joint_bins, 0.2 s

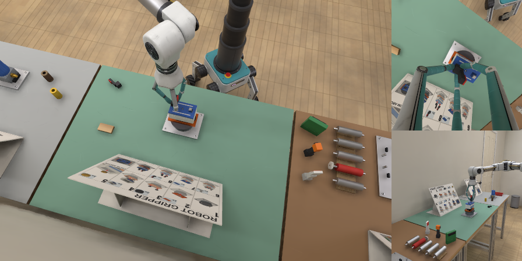R joints 58 91 -65 108 89 -82 -30, 415 -581 156, 0 2 -100, 68 73 2, 17, tips 0 -12 199, 14 9 199, -13 9 199. Torso joints 412. Base. Camera 809 -721 875, -33 20 -92, 47 88 2

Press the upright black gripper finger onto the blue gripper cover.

127 128 127 128 127 130 128 3 128 128 128 128 128 128 128 128 128 128 128 128 128
